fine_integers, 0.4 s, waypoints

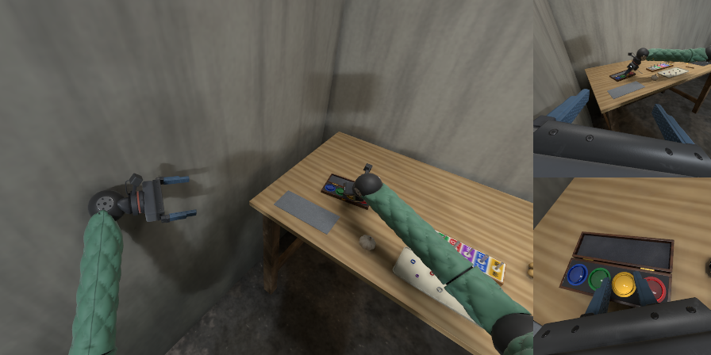R 921 -320 36, 64 -6 -77, -9 -100 0, 39. L 672 266 236, 44 -88 -19, -88 -38 -29, 110. Camera 147 3 765, 76 4 -65, 5 -100 0
92142,-32041,3618,29219,-1363,10662,3895,67183,26593,23613,16040,-13587,15881,11000

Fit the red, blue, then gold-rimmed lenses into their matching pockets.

91082,-31935,7866,29268,-1362,10523,3895,67166,26598,23618,16032,-13586,15894,11000
